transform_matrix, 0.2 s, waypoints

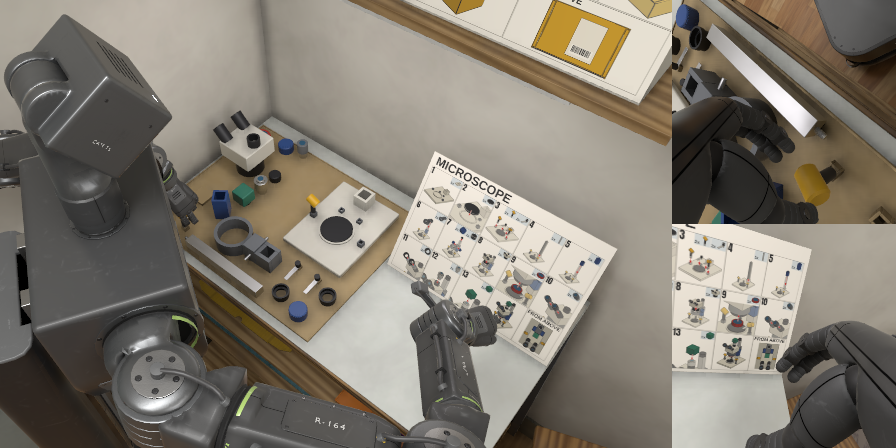R 550 -92 270, 0 31 -95, 100 -1 0, 55, tips 13 6 104, 20 73 105, 5 73 106, -8 34 55, -18 32 50. L 136 503 90, 3 48 -88, -44 80 42, 43, tips 13 -12 105, 20 -67 106, 6 -68 105, -9 -34 56, -18 -33 50. Base. Camera 149 -554 1278, 21 59 -78, 94 -34 0
right matrix: 0.007 1.000 0.004 0.550 0.950 -0.008 0.312 -0.092 0.312 0.002 -0.950 0.270; gripper: 0.055; thumb: 0.013 0.006 0.104; index: 0.020 0.073 0.105; middle: 0.005 0.073 0.106; ring: -0.008 0.034 0.055; little: -0.018 0.032 0.050
left matrix: -0.897 -0.440 0.035 0.136 -0.372 0.796 0.478 0.503 -0.238 0.416 -0.878 0.090; gripper: 0.043; thumb: 0.013 -0.012 0.105; index: 0.020 -0.067 0.106; middle: 0.006 -0.068 0.105; ring: -0.009 -0.034 0.056; little: -0.018 -0.033 0.050
base: 0.000 0.000 0.000

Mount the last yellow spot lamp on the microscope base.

right matrix: 0.007 1.000 0.005 0.550 0.950 -0.008 0.313 -0.092 0.313 0.002 -0.950 0.270; thumb: 0.013 0.005 0.104; little: -0.018 0.033 0.050
left matrix: -0.898 -0.439 0.034 0.137 -0.372 0.796 0.477 0.513 -0.236 0.416 -0.878 0.069; middle: 0.005 -0.067 0.105; little: -0.018 -0.033 0.049
